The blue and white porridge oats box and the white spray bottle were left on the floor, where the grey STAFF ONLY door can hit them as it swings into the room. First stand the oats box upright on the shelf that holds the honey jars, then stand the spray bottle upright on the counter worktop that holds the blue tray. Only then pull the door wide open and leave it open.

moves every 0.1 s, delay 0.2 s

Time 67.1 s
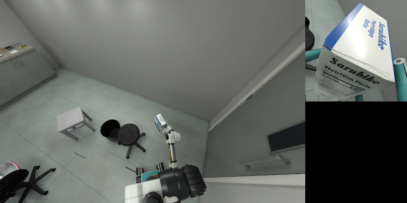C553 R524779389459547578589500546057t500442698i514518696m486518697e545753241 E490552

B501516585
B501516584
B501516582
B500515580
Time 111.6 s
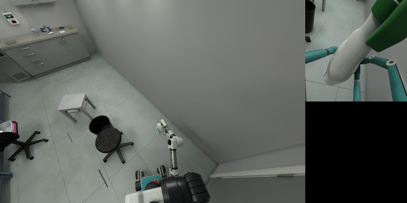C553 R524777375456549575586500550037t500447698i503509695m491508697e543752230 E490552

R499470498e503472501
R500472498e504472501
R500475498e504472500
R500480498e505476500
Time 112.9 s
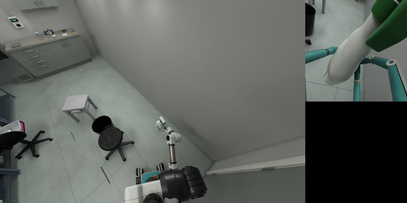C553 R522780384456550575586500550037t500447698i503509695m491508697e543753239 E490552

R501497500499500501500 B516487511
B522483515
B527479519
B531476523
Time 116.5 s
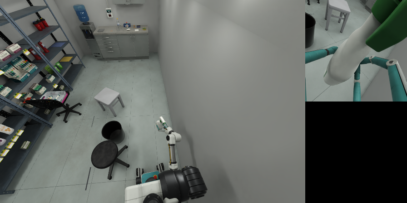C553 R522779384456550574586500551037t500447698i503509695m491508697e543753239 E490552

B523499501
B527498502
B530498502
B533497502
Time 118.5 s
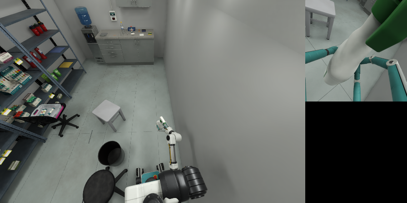C553 R522780384456550574586501551037t500447698i503509695m491508697e543753243 E490552

B572494505
B573494505
B574494504
B575494505
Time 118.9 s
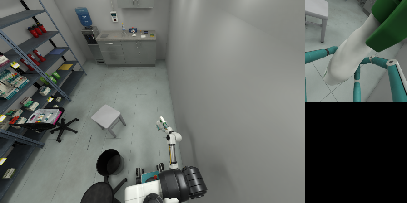C553 R522780384456550574586501551037t500447698i503509695m491508697e543753243 E490552

B576494505
Rt499548489i500470492m515470486 B577494505
B577494505
B577494505
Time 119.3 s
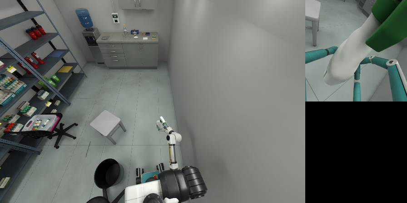C553 R522780384456550574586501551037t500447698i503509695m491508697e543753243 E490552

B576494505
B576494505
B577494505
B576494504
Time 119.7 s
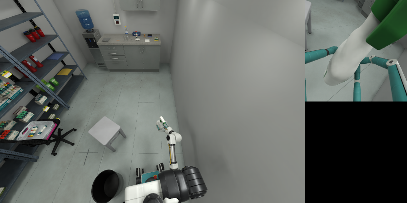C553 R522780384456550574586501551036t500447698i503508695m492508697e543753239 E490552

B575494504
B575494505
B574494505
B572495505
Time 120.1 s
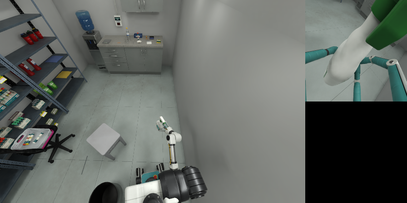C553 R522780384456550574586501551036t500447698i503508695m492508697e543753239 E490552

B571495505
B570494504
B569494504
B567495504
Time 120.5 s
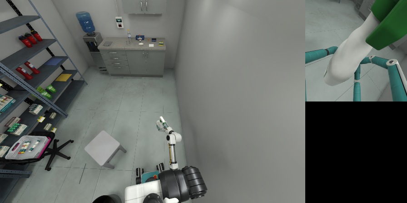C553 R522780384456550574586501551036t500447698i503508695m492508697e543753243 E490552

B565495504
B563495504
B561495504
B559495504
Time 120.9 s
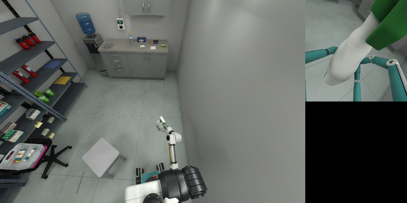C553 R522780384456550574586501551036t500447698i503508695m492508696e543753242 E490552

B557496504
B554496504
B551496503
B549496503
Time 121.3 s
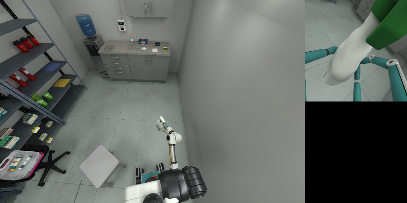C553 R522780384456550574586501551036t500447698i503508695m492508696e543753242 E490552

B546496503
B543496503
B540497502
B538497502
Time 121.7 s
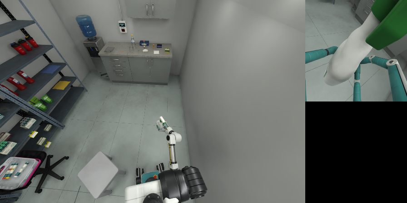C553 R522780384456551574586501551036t500447698i503508695m492508696e543753241 E490552

B534497502
B531498502
B528498502
B525498502
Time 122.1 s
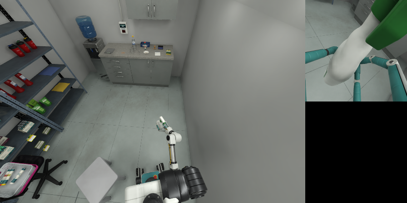C553 R522780383456551574586501551036t500447698i503508695m492508696e543753240 E490552

B521498501
Rt499548489m514470487 B517498501
B514499501
B511499501
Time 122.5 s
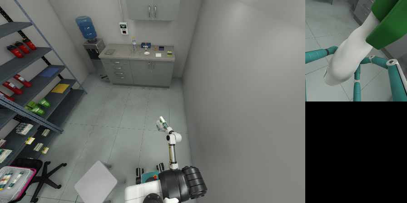C553 R522780384456550574586501551036t500447698i503508695m492508696e543753239 E490552

B508500501
hold
hold
hold
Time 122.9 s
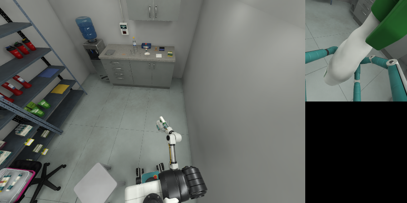C553 R522780384456550574586501551036t500447698i503508695m492508697e543753239 E490552

hold
hold
B501500500
B504500500
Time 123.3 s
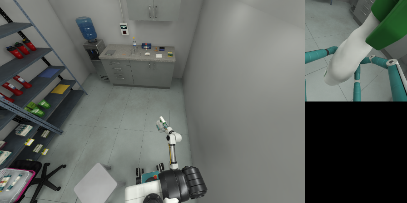C553 R522780384456550574586501551036t500447698i503508695m492508697e543753239 E490552

B509500500
B514500500
B518499500
B523499500
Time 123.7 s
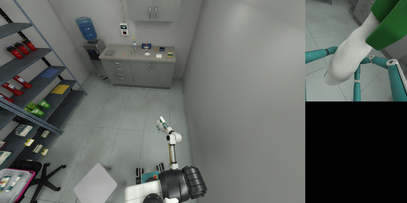C553 R522780384456550574586501551036t500447698i503508695m492508697e543753240 E490552

B528499500
B532500500
B536499500
B540499500
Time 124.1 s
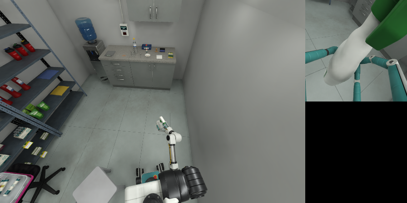C553 R522780384456550574586501550036t500447698i503508695m492508697e543753241 E490552

B544499500
B548499500
B551499500
B555499500
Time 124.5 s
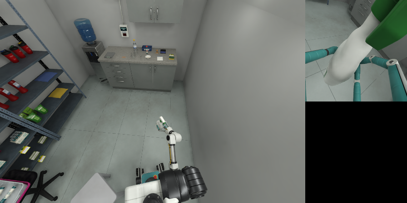C553 R522780384456550574586501551036t500447698i503508695m492508697e543753242 E490552

B558499500
B561499500
B563499500
B566498500
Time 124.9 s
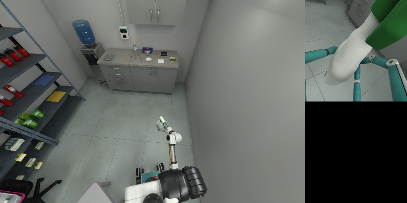C553 R522780384456550574586501551036t500447698i503508695m492508697e543753239 E490552

B568498500
B570498500
B572498500
B573498500
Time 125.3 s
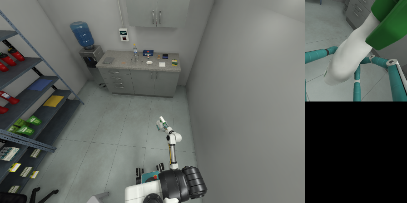C553 R522780384456550574586501551036t500447698i503508695m492508697e543753243 E490552

B574499500
B575499500
B576498500
B576498500
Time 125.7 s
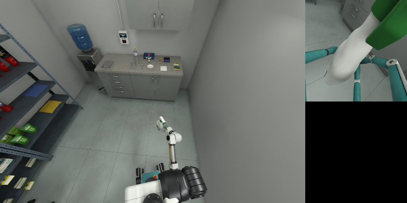C553 R522780384456550574586501551036t500447698i503508695m492508697e542753243 E490552

B575498500
B575499500
B575499500
B574498500
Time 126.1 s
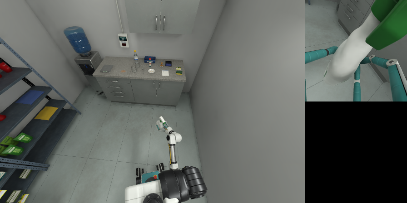C553 R522780384456550574586501551036t500447698i503508695m492508697e543753239 E490552

B572498500
B570498500
B568498500
B567499500
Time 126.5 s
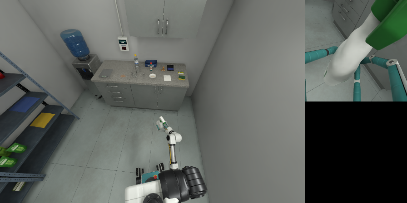C553 R522780384456550574586501551036t500447698i503508695m492508697e543753242 E490552

B565499500
B562499499
B558499500
B555499500
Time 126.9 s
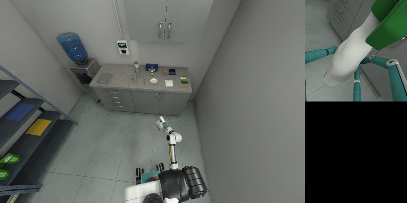C553 R523780384456550574586501551036t500447698i503508695m492508697e543753242 E490552

B552498500
B549498500
B546499500
B542499500
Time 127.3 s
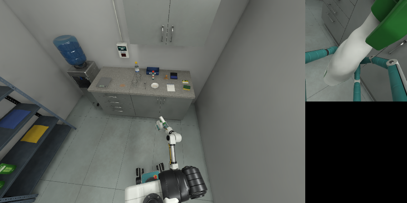C553 R523780384456550574586501551036t500447698i503508695m492508697e544753239 E490552

B537499500
B532499500
B528500500
B524500500
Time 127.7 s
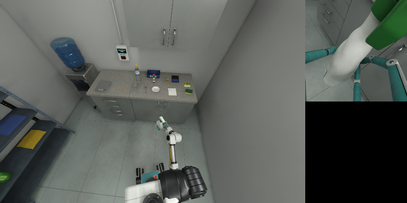C553 R523780384456550574586501551036t500447698i503508695m492508697e543753240 E490552

B520500500
B515500500
B511500500
B506499500
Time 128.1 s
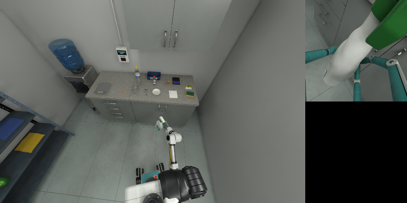C553 R522780384456550574586501551036t500447698i503508695m492508697e543753239 E490552

hold
hold
hold
hold
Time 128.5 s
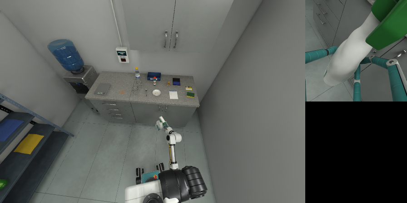C553 R522780384456550574586501551036t500447698i503508695m492508697e543753239 E490552

R502491502500501500500
R504484505500502500500
R508475511499503500500
R511467516499504500500
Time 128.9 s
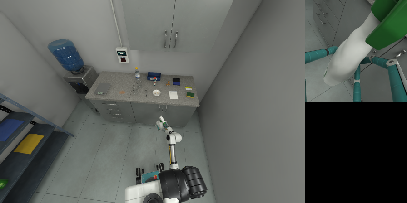C553 R523779384456550574586501550036t500447698i503508695m492508697e543753239 E490552

R515458521499506499500
R518451525498507499500
R519446528498507499500
R520444529499508499500
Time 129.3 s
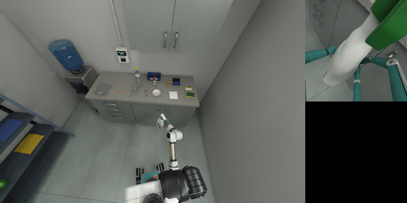C553 R527770390460551576589500546036t500447698i503508695m492508697e542753248 E490552

R520444529499508499500
R520443529499508499500
R520443529499508499500
R520443529499508499500
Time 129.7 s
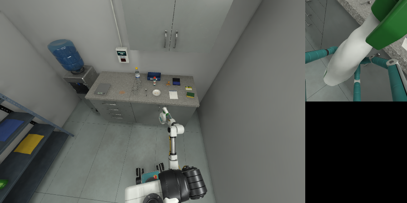C553 R533756398467553578592499540036t500446698i503508695m492508697e541753259 E490552

R520443529499508499500
R520443529499508499500
R520444530499508499500
R520445531498508499500
